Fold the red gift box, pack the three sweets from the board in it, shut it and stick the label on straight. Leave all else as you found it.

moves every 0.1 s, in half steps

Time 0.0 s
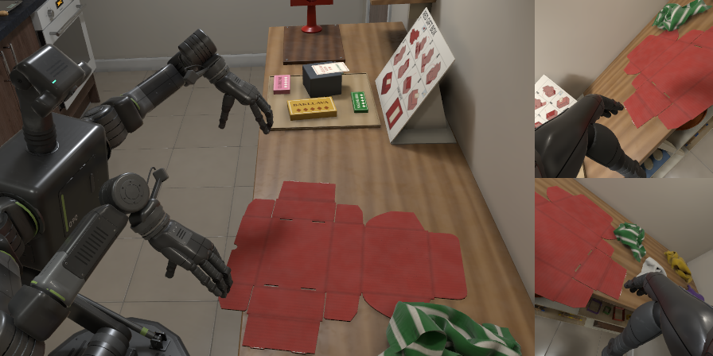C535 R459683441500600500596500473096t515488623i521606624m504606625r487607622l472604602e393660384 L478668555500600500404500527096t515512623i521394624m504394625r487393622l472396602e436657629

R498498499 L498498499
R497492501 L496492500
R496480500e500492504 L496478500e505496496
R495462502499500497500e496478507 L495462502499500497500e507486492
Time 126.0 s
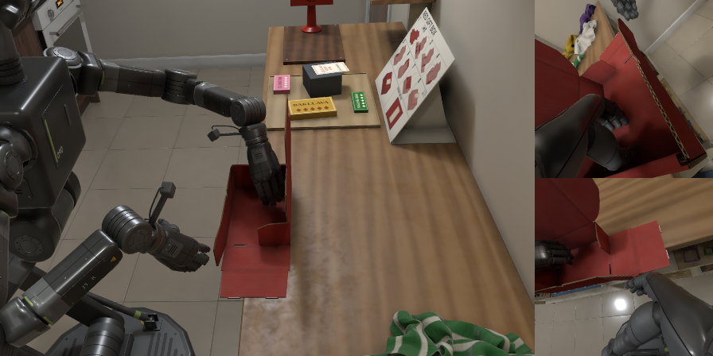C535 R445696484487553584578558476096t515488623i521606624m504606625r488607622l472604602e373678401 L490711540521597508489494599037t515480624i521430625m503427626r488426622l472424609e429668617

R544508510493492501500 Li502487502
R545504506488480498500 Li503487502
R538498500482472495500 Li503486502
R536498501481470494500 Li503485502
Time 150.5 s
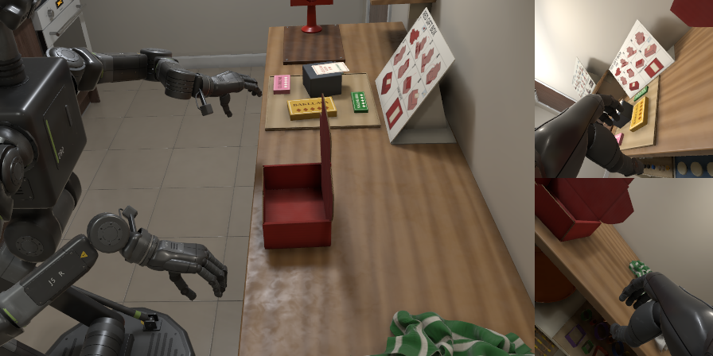C535 R460692442528595487595475517039t515520625i521574625m504574625r487574622l472576609e363672397 L475677604528584546416544469081t515502625i521400622m504411625r487413622l472417608e408662645

Lt502534482m500463486r500458484l497461479
Lt499517487i500484490r501471485l499471481
Lt500507493m500490494
Lt499502497r500494496l500494493
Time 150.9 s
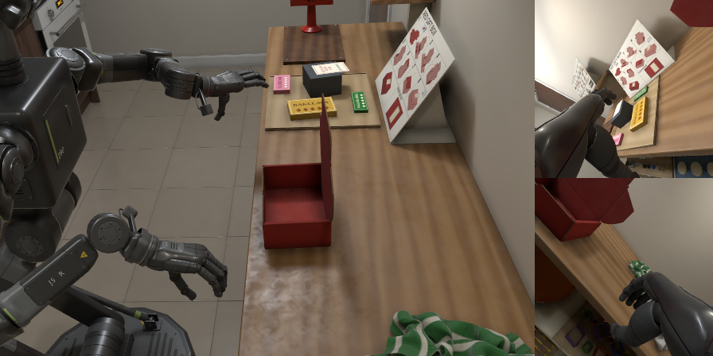C535 R460692442528595487595475517039t515520625i521574625m504574625r487574622l472576609e363672397 L475677604528584546416544469096t515536607i521371607m504372610r488371605l470378588e408662645

Ll499496495
B500505493
B500513480
B500523465
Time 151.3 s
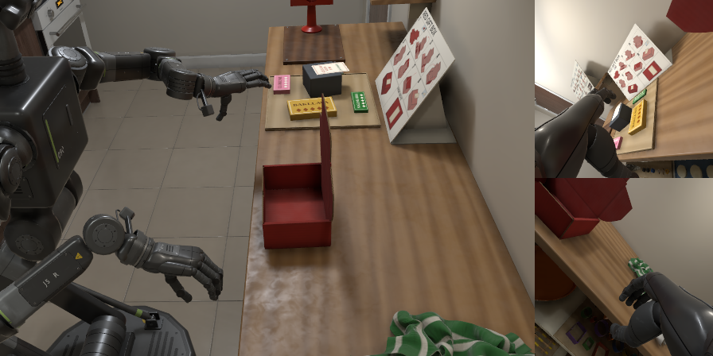C535 R458693440527595487596475515039t515520625i521574625m504574625r487574622l472576609e361672399 L477677603529584546415544471096t515536606i521370607m504370609r487369604l469376584e411662646

B500532452
Ll500499499 B501540440
B502545431
B502550424
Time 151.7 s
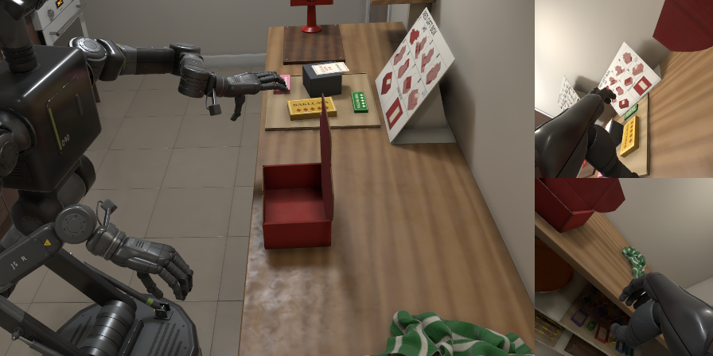C535 R442692442524595482597475497039t515520625i521574625m504574625r487574622l472576609e341672415 L490677598537584539411544487096t515536606i521370607m504370609r487369604l469375584e430662651

B502552421
B502551423
B502549424
B502545431
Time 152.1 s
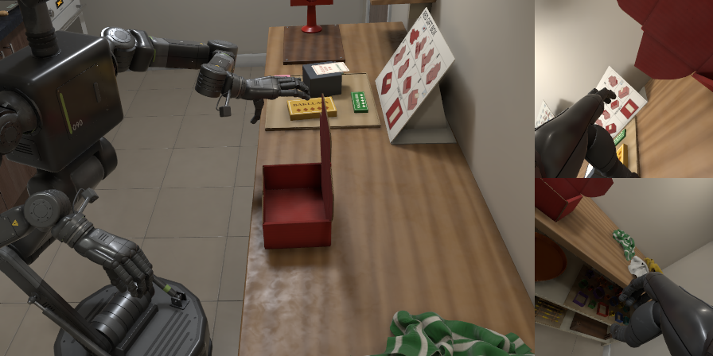C535 R423692446520595477594475476039t515520625i521574625m504574625r487574622l472576609e318672443 L504677588544584530411544507096t515536606i521370607m504370609r487369604l469375583e458662652

B502539441
L500498496 B501533451
B500523464
B500514478
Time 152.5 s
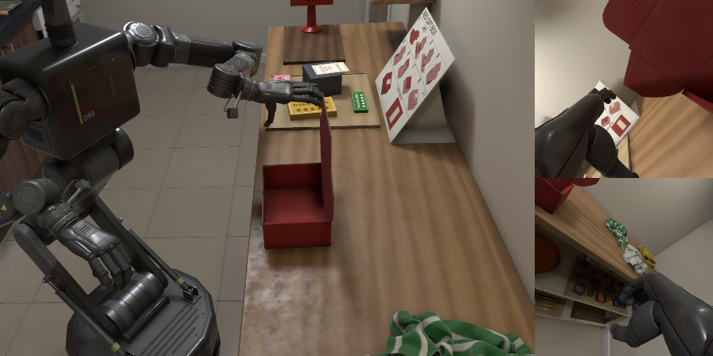C535 R413692451517595474590475464039t515520625i521574625m504574625r487574622l472576609e307672463 L512678581548585524412544518096t515536606i521370607m504370609r487369604l469375583e476662650

hold
hold
hold
hold
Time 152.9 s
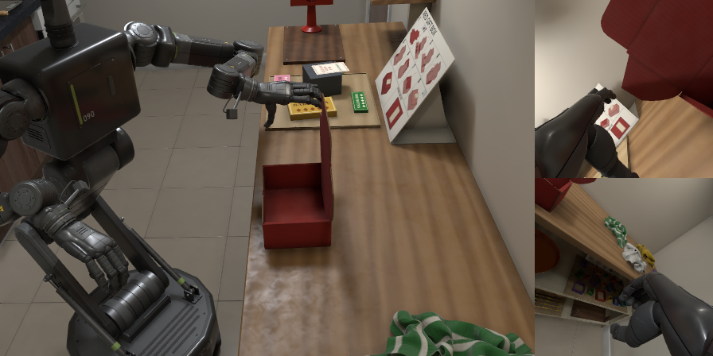C535 R412692450516595475590475464039t515520625i521574625m504574625r487574622l472576609e307672465 L512677579548584524412544519096t515536606i521370607m504370609r487369604l469375583e477662650

hold
L512504545501520510500t500499502i500502502m500502502r500502502l501502502
L519510586504542518500t500493507i500507506m500507506r500507506l502506507
L522510614504554523500t500488510i500512510m500512510r500512510l502510510
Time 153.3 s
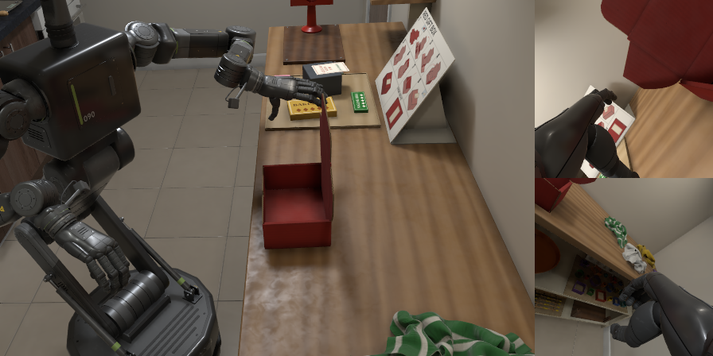C535 R413692450516595475590475464039t515520625i521574625m504574625r487574622l472576609e307672465 L514679587546587520413538531096t515535608i521372609m504372611r487371606l470377586e472657665

L519508613503554524500t500489508i500512509m500512509r500512509l502508509
L519508611504556527500t500491506i500512508m500511508r500512508l501509508
L521508605502554526500i500506504m500506504r500505504l500503503
L520504588500546521500t500496502i500504503m500504502r500504503l500504504
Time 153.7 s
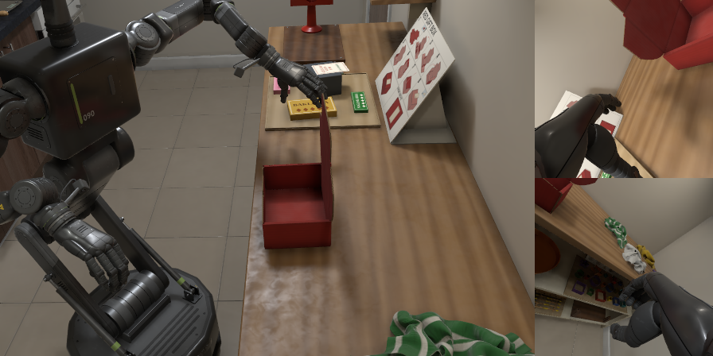C535 R412692451517595474590475464039t515520625i521574625m504574625r487574622l472576609e307672465 L517682609534594508426522564096t515522618i521386620m504386621r487385617l472388596e449632691

L518500571499536515500t500497502m500502501e443444526
L517502564500532513500t500501500i500502501m500502501
L517504564501530514500t500499500i500505502m500503501
L519504565502532513500t500501499i500501500m499500500
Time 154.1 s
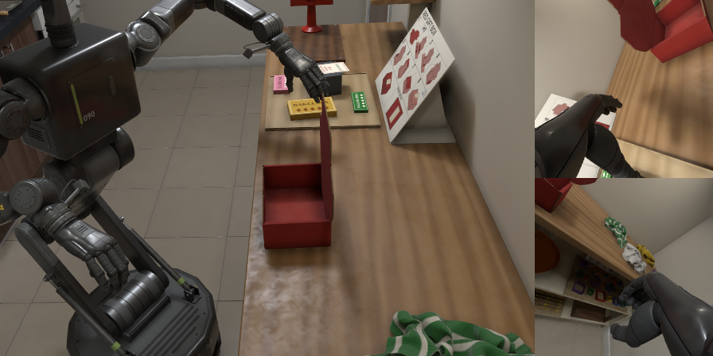C535 R412692451517595474590475464039t515520625i521574625m504574625r487574622l472576609e307672465 L520683625524597501443514581096t515520619i521390622m504389622r487387618l472391599e440622694

L517506561501532514500t500498501i500499500m500499500l499498499
L517506569503536515500
L520508581505544521500l500499499
L524510595504552523500
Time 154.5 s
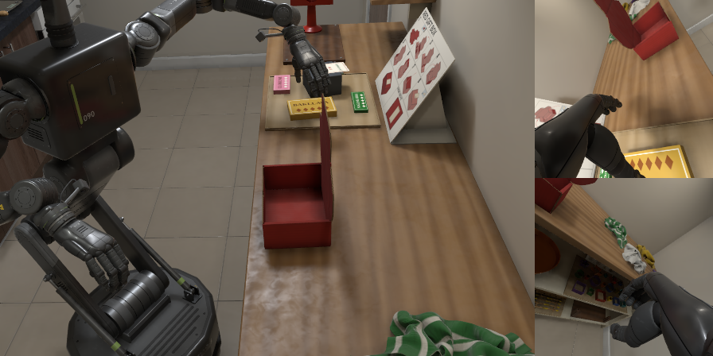C535 R412692451517595474590475464039t515520625i521574625m504574625r487574622l472576609e307672465 L523684640512599498466506594096t515519620i521388621m504388622r487387618l472390598e441626694

L526510598504556523500
L522510585505548521500
L511506547504528514500
L501502514
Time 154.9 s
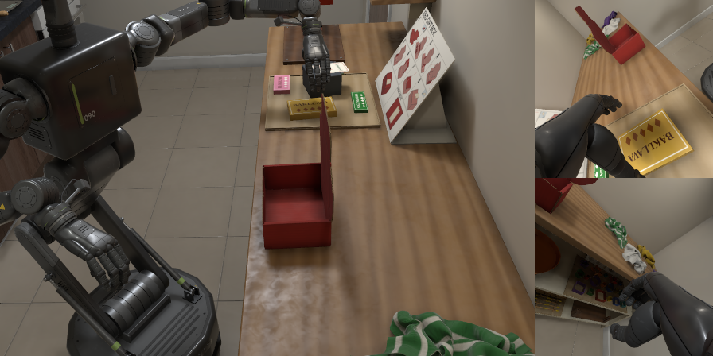C535 R413692451516595474590475464039t515520625i521574625m504574625r487574622l472576609e307672465 L527686654501600497491503600096t515519620i521388621m504387622r487387618l472390598e452636689

hold
hold
hold
hold
L502500496
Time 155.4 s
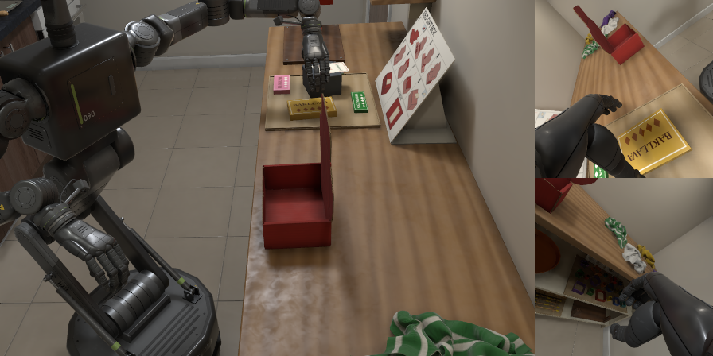C535 R412692451516595474590475464039t515520625i521574625m504574625r487574622l472576609e307672465 L526686655500600498491502600096t515519620i521388621m504387622r487387618l472390598e452636689

L501500494
hold
hold
hold
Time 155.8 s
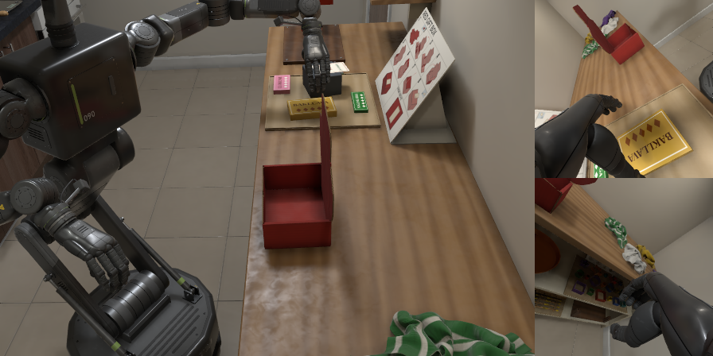C535 R412692451516595474590475464039t515520625i521574625m504574625r487574622l472576609e307672465 L526686654500600498491502600096t515519620i521388621m504387622r487387618l472390598e453636688

L499534497
L497572496
L497596496
L501588498
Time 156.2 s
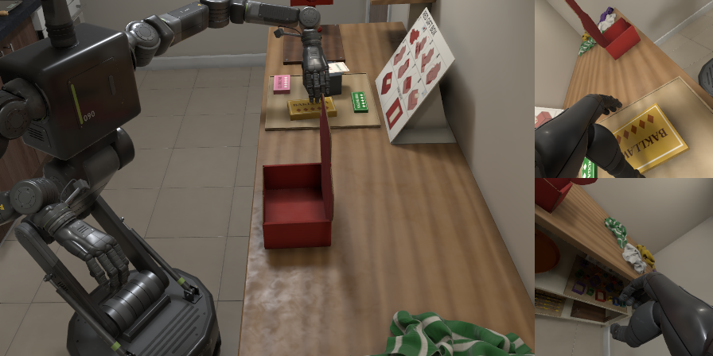C535 R412692451516595474590475464039t515520625i521574625m504574625r487574622l472576609e307672465 L526698654500600498491502600096t515519620i521388621m504387622r487387618l472390598e453637688

L501568498
L501542498
L499526497
L499522497
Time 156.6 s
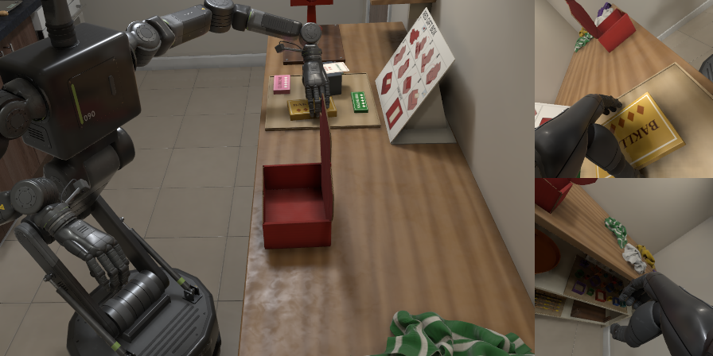C535 R412692451516595474590475464039t515520625i521574625m504574625r487574622l472576609e307672465 L526708654500600498491502600096t515519620i521388621m504387622r487387618l472390598e455640687

L499514497
hold
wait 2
L500498500
Lt500496502i500506503m500504502r500503502l500503502
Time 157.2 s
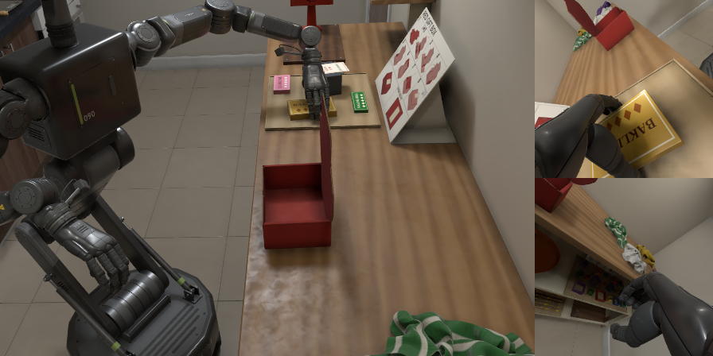C535 R412692451516595474590475464039t515520625i521574625m504574625r487574622l472576609e307672465 L526711654500600498491502600096t515519620i521388621m504387622r487387618l472390598e455641686

Lt500491504i500511504m500509503r500509503l500507505
Lt500488505m500513503r500513503l500510506
Lt500499500i500502501m500500499r500507502l500506504
Lt500494501i500502501m500497499
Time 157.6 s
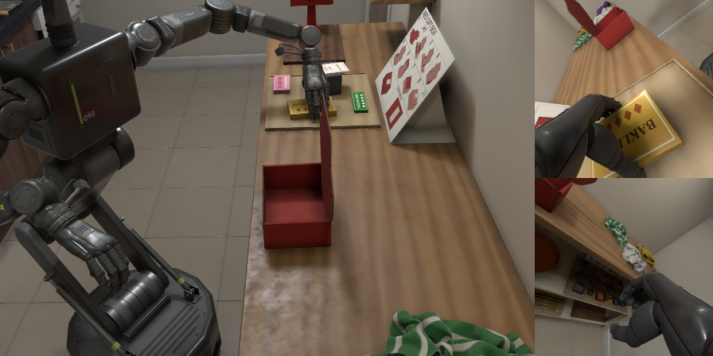C535 R412692451516595474590475464039t515520625i521574625m504574625r487574622l472576609e307672465 L526711654500600498491502600096t515514622i521395624m504397625r487398621l472399604e455641686

Lt500493501i500504501m500496499
Lt500491503i500509503m500503502r500501500l500502501
Lt500491503
Lt500490503i500508502
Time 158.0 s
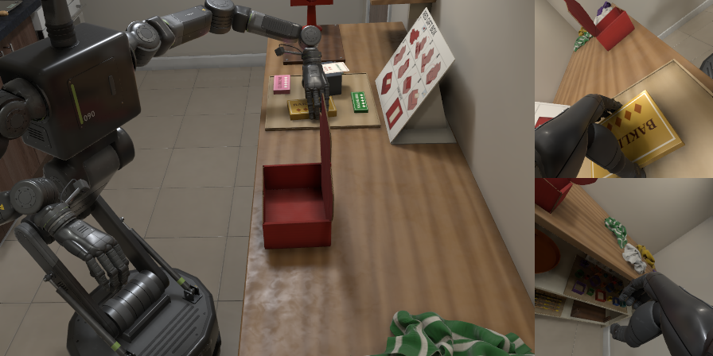C535 R412692451516595474590475464039t515520625i521574625m504574625r487574622l472576609e307672465 L526710654500600498491502600096t515512623i521394624m504396625r487398622l472400605e455641686

Lt501488503i499510503m500502500r500502500
L501500498
Lt501487503
L500498496
L499488497
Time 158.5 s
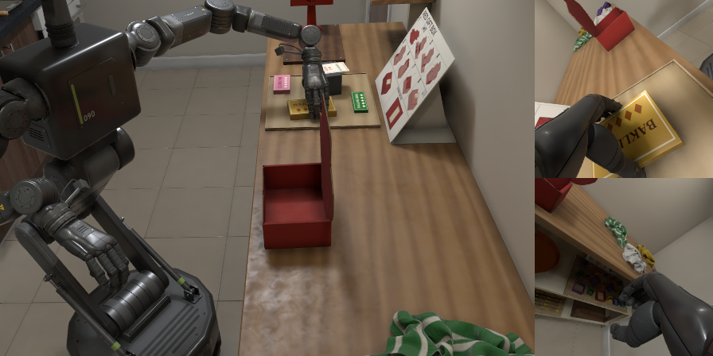C535 R412692451516595474590475464039t515520625i521574625m504574625r487574622l472576609e307672465 L526710654500600498491502600096t515512623i521395624m504397625r487398621l472400605e455641686

L499478497i500510503r500503501
L501468498
L501458498t500482504i500513502m500507500r500504501l500501501
L501420498t499482504i500512502l500503502
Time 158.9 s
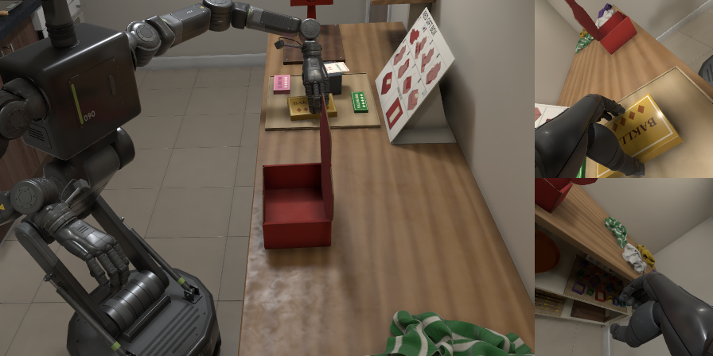C535 R412692451516595474590475464039t515520625i521574625m504574625r487574622l472576609e307672465 L526705654500600498491502600089t516504625i521402627m504398625r487400622l472400605e454639687

L499384493t500484502i500509500r500501500l500501501
L494368478500494500500t500489501i500504500m500504500
L487380457500486500500t500513497i500492498m500498500r500499499l500498499
L489428462t500516497m500497500
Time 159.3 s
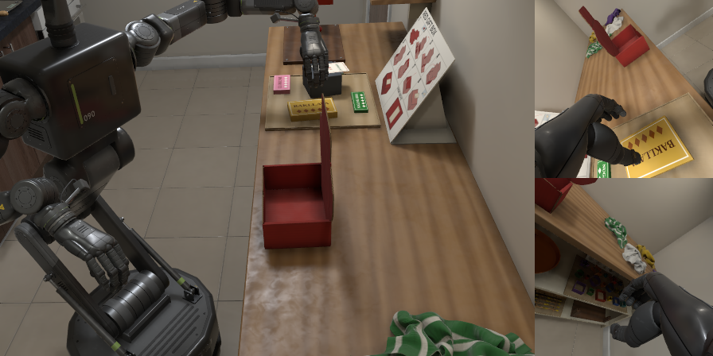C535 R412692451516595474590475464039t515520625i521574625m504574625r487574622l472576609e307672464 L525681650501600498487502599068t515490627i521410627m504405625r487401622l472402606e450634690

L494472481500494500500
hold
L503502499i500499500
L502506501500502500500t500504500i500496500m500496500r500496500l500497499
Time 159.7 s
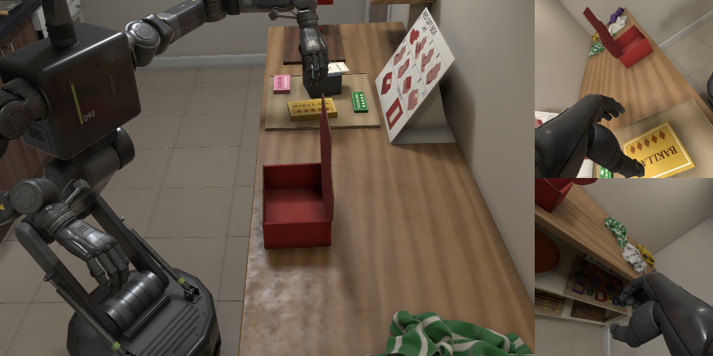C535 R412692451516595474590475464039t515520625i521574625m504574625r487574622l472576609e307672464 L524678648501600498485502599089t515505624i521401625m504401625r487400621l472401605e450633690

L505528507500506500500t500509498i500491498m500491499r500492499l500493496
L509550516500508500500t500513495i500488495m500487496r500487497l501494496
L513564518502508501500i500491496l500494496
L510566515502508501500l499494496
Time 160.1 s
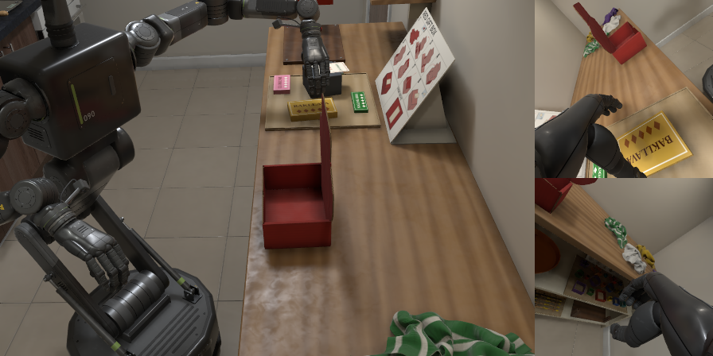C535 R412692451516595474590475464039t515520625i521574625m504574625r487574622l472576609e307672465 L526688651500600498490502599096t515517620i521389621m504389622r487388619l473394601e452635689

L505568507t500502499
L501566503
L501566498
L499562497
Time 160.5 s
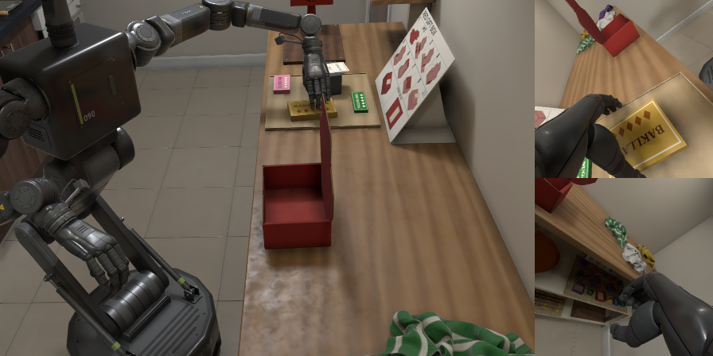C535 R412692451516595474590475464039t515520625i521574625m504574625r487574622l472576609e307672465 L527702652500600498491502600096t515518620i521389621m504388622r487387619l472389598e454638687

L499550497
L501532498
L501524498
L500520500
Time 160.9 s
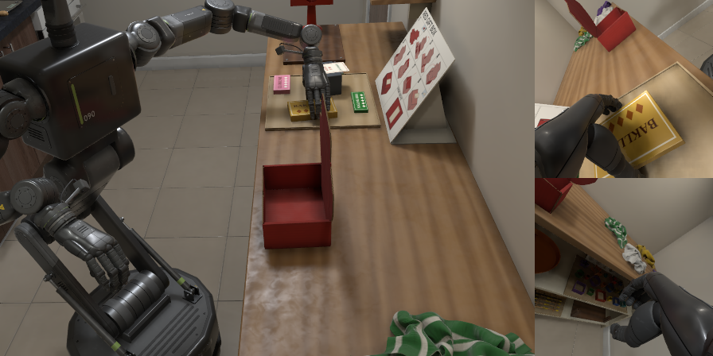C535 R412692451516595474590475464039t515520625i521574625m504574625r487574622l472576609e307672465 L527710652500600498491502600096t515518620i521389621m504388622r487387619l472389598e455641686

L499512497
hold
hold
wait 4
L498496499
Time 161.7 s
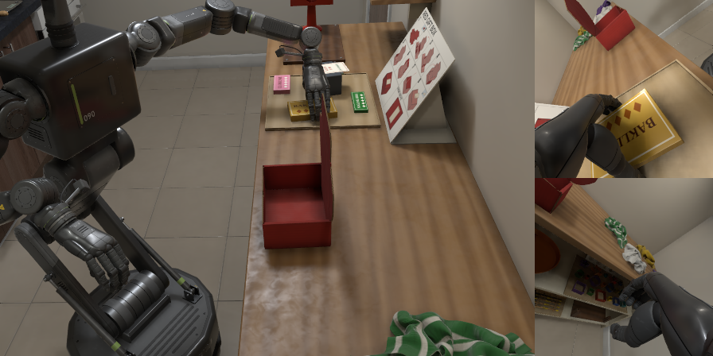C535 R412692451516595474590475464039t515520625i521574625m504574625r487574622l472576609e307672465 L527711652500600498491502600096t515518620i521389621m504388622r487387619l472389598e456641686

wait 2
L501498498
hold
Lt500496502i500504502m500503502r500505502l500508505
Lt500490504i500509504m500508503r500511503
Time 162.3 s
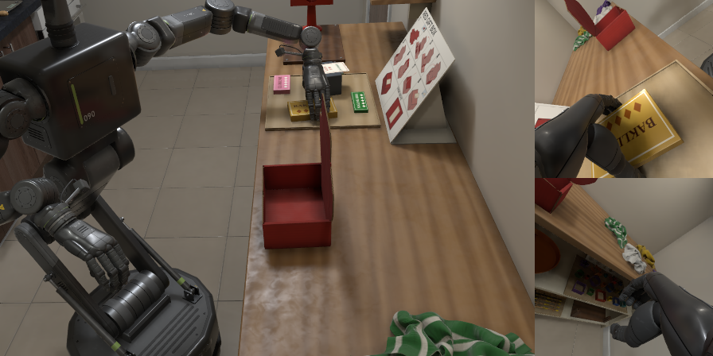C535 R412692451516595474590475464039t515520625i521574625m504574625r487574622l472576609e307672465 L526711652500600498491502600096t515517621i521390622m504389622r487389619l472393601e455641686

Lt500488504i500511504m500511503r500513503
Lt500493502i500505501m500506501r500506501l500501501
Lt500499500i500499500m500497499r500499500
Lt500496501i500499500
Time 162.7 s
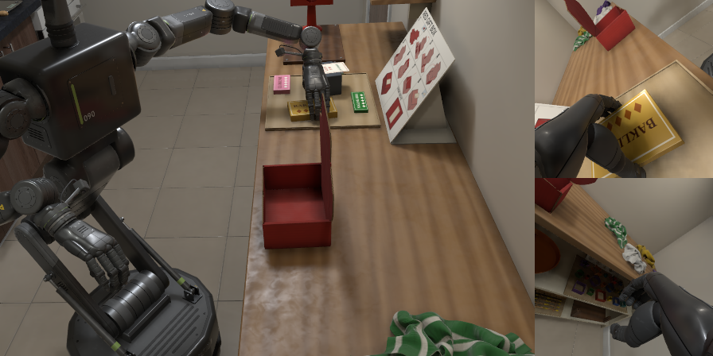C535 R412692451516595474590475464039t515520625i521574625m504574625r487574622l472576609e307672465 L526711652500600498491502600096t515511623i521394623m504394624r487396621l472396603e455641686

Lt500492503i500506503m500502502r500503501l501502501
Lt500489503i500510503m500505502r500503501l501504502
Lt500488503i500511504m500507502l500505502
Lt500486503r500501500
Lt500491502i500507502m500501500r500499500
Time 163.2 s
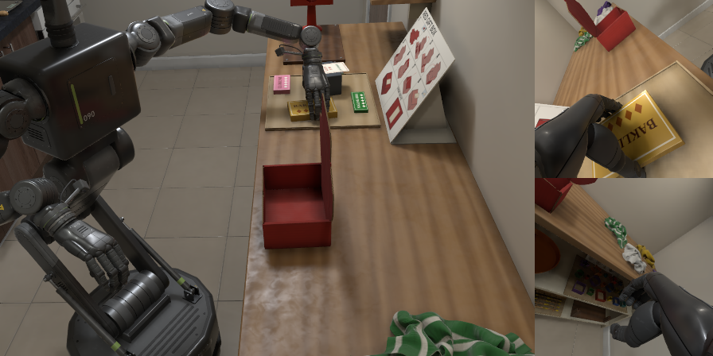C535 R412692451516595474590475464039t515520625i521574625m504574625r487574622l472576609e307672465 L526710652500600498491502600096t515511623i521394624m504397626r487397622l472402605e455641686

hold
Lr500501500
hold
Lt500490503i500507503
Lt500489503i500508502m500502500
Lt500487503i500509503m500503500r500502500
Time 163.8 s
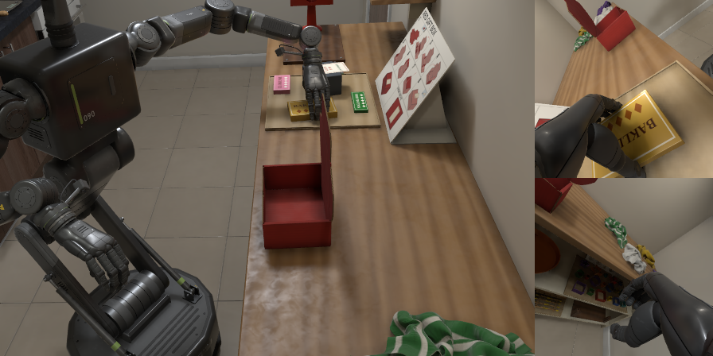C535 R412692451516595474590475464039t515520625i521574625m504574625r487574622l472576609e307672465 L526710652500600498491502600096t515511623i521393624m504397625r487397621l472402605e455641686

L501500498t500489503i499508503m500501500r500501500
L500498500
L500492500
L500488500
L501482498
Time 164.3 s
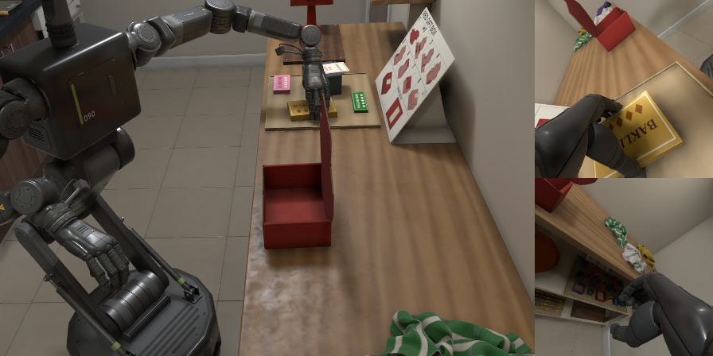C535 R412692451516595474590475464039t515520625i521574625m504574625r487574622l472576609e307672465 L526709652500600498491502600096t515512623i521395624m504397625r487397621l472402605e455641686

L501476498
L501468498t500488503m500502500r500502501
L499464497t500487503i500505501m500504500l500500501
L499464497t500491502m500503501
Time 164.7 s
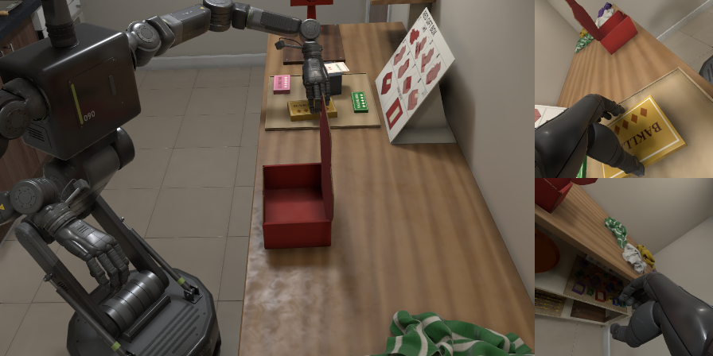C535 R412692451516595474590475464039t515520625i521574625m504574625r487574622l472576609e307672464 L526704652500600498491502600086t515502626i520403627m504399625r487399622l472401605e454639687

L499474497i501501500m500502500l500499500
Lt500509498i501492498r500499499l500498499
L501496498t500507498i501494498r500502499l500499500
hold
